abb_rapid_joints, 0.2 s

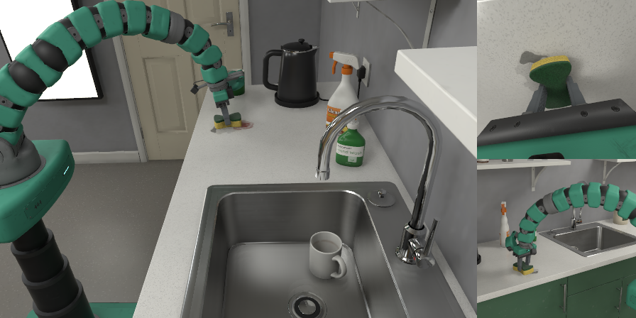R joints -19 19 -14 14 10 19 30, 598 400 933, 17 2 -99, -16 99 -1, 37. Torso joints 374. Camera 734 -831 1514, -7 85 -52, 100 5 -6
MoveAbsJ [-19.5,19.2,-14.2,13.7,10.3,19.0,30.4], vmax, fine, tool0;
g_MoveTo 36.9;
Set_torso [373.6];

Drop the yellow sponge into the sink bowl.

MoveAbsJ [-20.9,18.8,-14.6,14.3,11.7,18.5,31.3], vmax, fine, tool0;
g_MoveTo 32.7;
